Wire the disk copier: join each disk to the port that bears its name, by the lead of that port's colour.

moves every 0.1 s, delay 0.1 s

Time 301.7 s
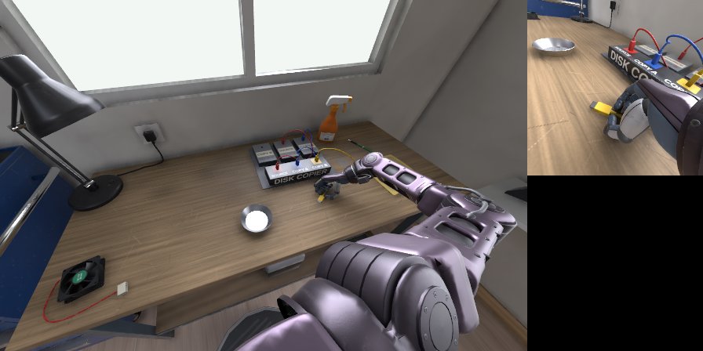C547 R549632348469587461421500562004t515527590i515551591m505536562r492534556l482533550e590575291 E461546

Ri500496500
Rt499498501i500496501
Rt499497501i500496501
Rt499499501i500500501
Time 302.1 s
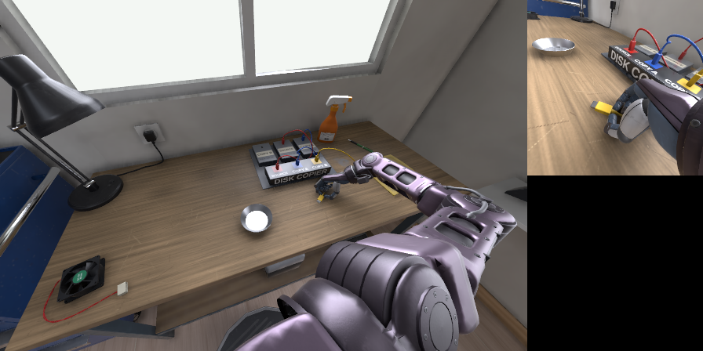C547 R549632348469587461421500562002t515527590i515547591m505536562r492534556l482533550e590575291 E461546

Rt499503499i500500499m500500499r500500499l500500499
Rt500506498i501498498m500500498r500500497l501500498
Ri501496498m500500497
Rm500500497r500500497l501500498
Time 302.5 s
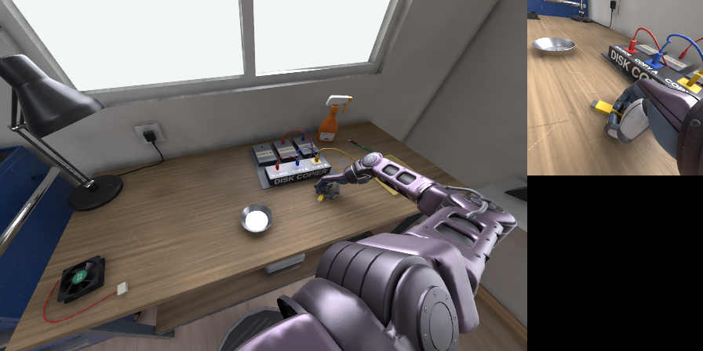C547 R549633348469587461421500562001t516528589i516548590m505536560r492534553l482533549e590575291 E461546

Ri500495499m500500497l501500498
R499503498500500500500m500500497r500500498l500500498
hold
Rt500506498m500500497r500500498l500500498
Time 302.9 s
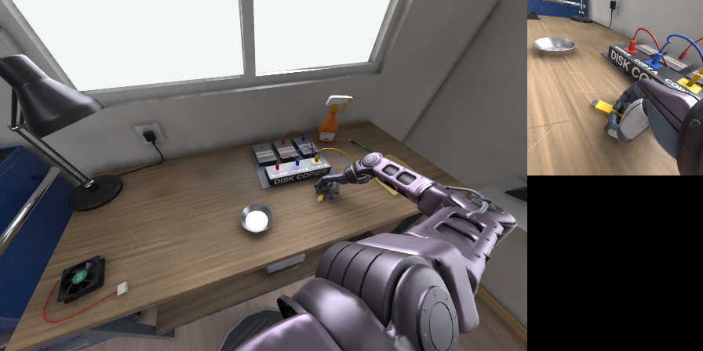C547 R549633348469587461421500562001t516528590i516547591m505536556r492534551l482533546e590576290 E461546

hold
Rm500500498r500500498l500501498
hold
Ri501495498m500501499r499501498
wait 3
R499499498m500501499r500501499l500501499
R498495498499501499500
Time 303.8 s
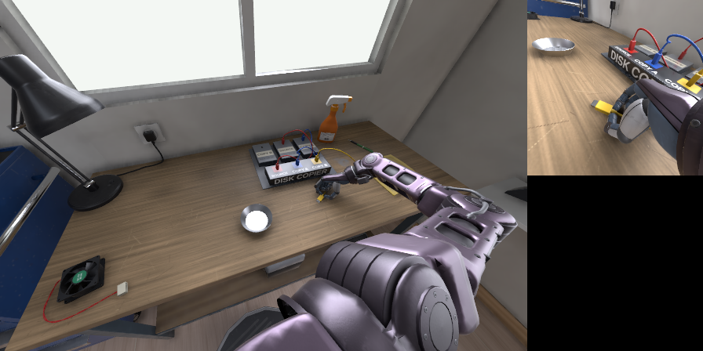C547 R549633348469587461421500562001t516528590i516547591m505537553r491534548l482534544e590576290 E461546

R492493498497506498500e502503493
R485494497496512496500t499504499i500496499r500501500e503505490
R480496497494516494500t499503499i500497499m500499501r500501501l500500501e503506488
R479497496493518493500m500499503r500500502e502507490
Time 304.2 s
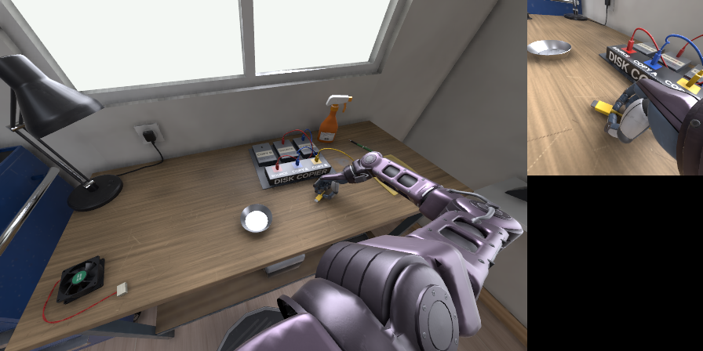C547 R546631347469586460426504568001t515529590i516546591m505538553r492535547l482535543e591576287 E461546

R478499497492519494500t500502500i500499500l501499502e500510492
R477501497492519495500i500498500e498511494
R478503497492518495500t500503499i500497499l501500500e497511497
R480503497493516496500t500503499i500496499m500500499r500500499l500501499e497509499
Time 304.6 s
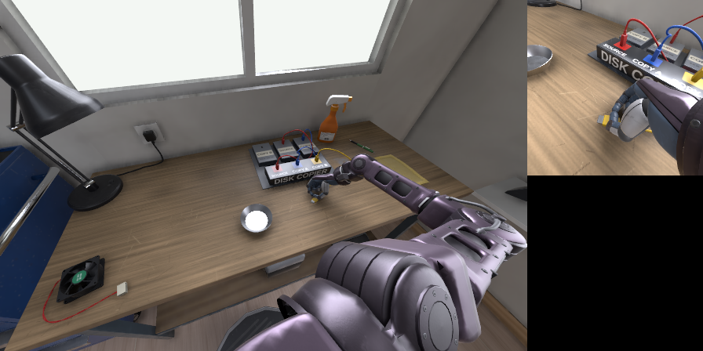C547 R537631346466585460449519584000t515533589i516544590m505537555r492535549l482534545e591581284 E461546

R484503498495514497500t501504498i501496498m500500498r500501498e498506499
R489502498498509499500t501504498i501496498l500500499e499502500
R494502499499504500500t500502500i500498500m500501498l500500499
R498501499t500501500i500499500m500500501r500500501l501500500
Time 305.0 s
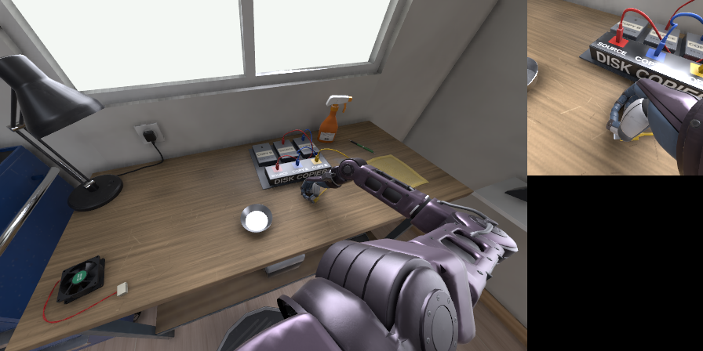C547 R531632345462584461463525590000t515533589i517542590m505537553r492536547l482535543e590582284 E461546

Rm500500502r500499502l500500501
R499500500t500502499
R499494500t500499500i500501500m500500502l500500501
R501485501501499500500t499491501i498511501m500499504r500498503l500500502
